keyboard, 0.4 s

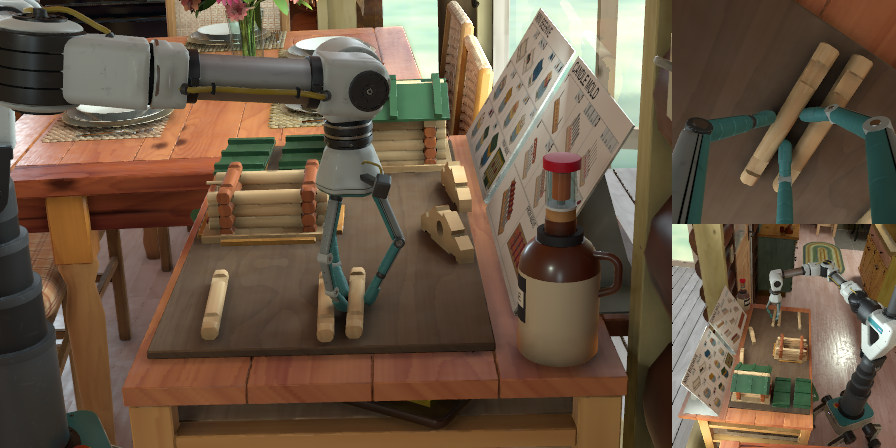R -3 591 1317, 0 100 0, -100 0 4, 32, tips 0 -17 201, 21 14 199, -21 14 200. Base. Camera 620, -2 35 94, 100 4 0

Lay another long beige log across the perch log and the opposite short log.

> d1 r7 x16 thumb 0 6 -1 index -1 -7 -1 middle 1 -7 -1
